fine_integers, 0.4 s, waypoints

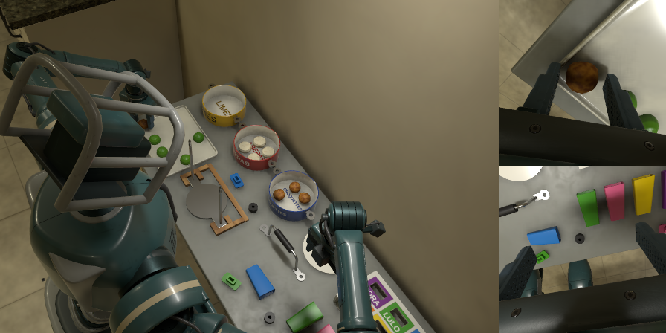R 401 -239 247, 1 0 -100, -2 -100 0, 110. L 289 535 29, 0 0 -100, 54 -84 0, 48. Base. Camera -15 -524 1214, 34 50 -80, 85 -52 4
40124,-23898,24663,31374,-391,82,11000,28923,53492,2927,-30112,-8895,-61,4835,0,0,0

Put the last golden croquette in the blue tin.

40122,-23903,24664,31374,-393,82,11000,28925,53490,2559,-30114,-8885,-60,4835,-2,1,0
